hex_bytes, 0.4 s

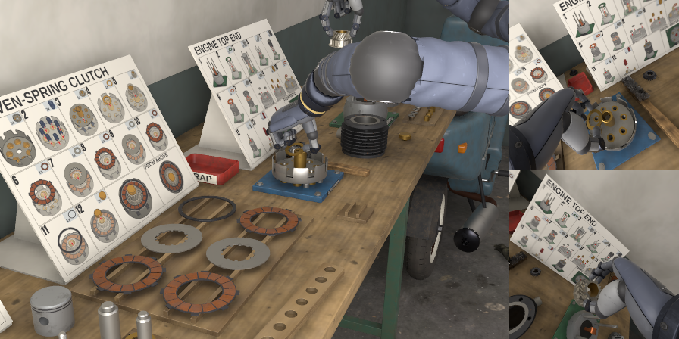R 211 268 1565, 0 100 0, -93 0 36, 38, tips 14 19 124, 24 72 125, 6 73 125, -10 43 56, -22 42 51. L 82 450 1216, 13 96 23, 87 0 -49, 21, tips 17 -22 106, 17 -72 108, 6 -44 66, -10 -42 60, -21 -41 54. Base. Camera 532, 0 37 93, 100 0 0

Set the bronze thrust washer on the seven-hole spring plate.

800800800800800800C0F8008008008008008008008008008008008008008008008A47FE8968047A27FFEFF800800800800800800800800800800800800800800800800800800
